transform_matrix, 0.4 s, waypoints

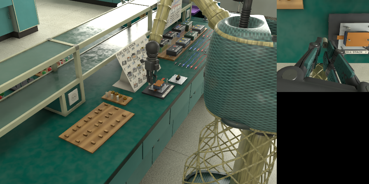R 526 -236 971, 1 1 -100, -56 -83 -1, 13. Base. Camera 233 1411 1934, 19 -82 -53, -97 -22 0
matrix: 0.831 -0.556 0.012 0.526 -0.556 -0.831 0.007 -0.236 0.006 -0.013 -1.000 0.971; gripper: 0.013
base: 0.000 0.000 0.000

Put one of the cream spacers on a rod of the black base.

matrix: 0.831 -0.556 -0.003 0.454 -0.556 -0.831 -0.003 -0.288 -0.001 0.005 -1.000 0.960; gripper: 0.008
